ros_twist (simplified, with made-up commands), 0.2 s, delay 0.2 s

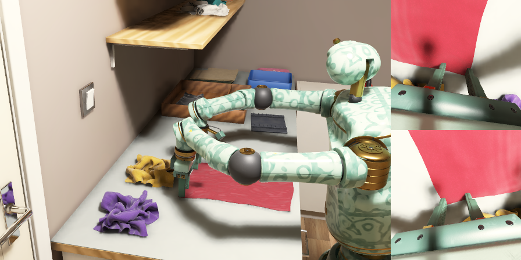R 628 -80 16, 2 0 -100, 1 100 0, 40. L 631 112 14, 2 0 -100, 0 100 0, 43. Base. Camera 357 1280 740, 19 -90 -39, -98 -21 3

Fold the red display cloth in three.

right_twist: {linear: {x: 0.001, y: 0.000, z: -0.014}, angular: {x: 0.00, y: 0.00, z: 0.00}}
right_gripper: {position: 0.040}
left_twist: {linear: {x: 0.000, y: 0.000, z: -0.007}, angular: {x: 0.00, y: 0.00, z: 0.00}}
left_gripper: {position: 0.040}
cmd_vel: {linear: {x: 0.000, y: 0.000}, angular: {z: 0.00}}
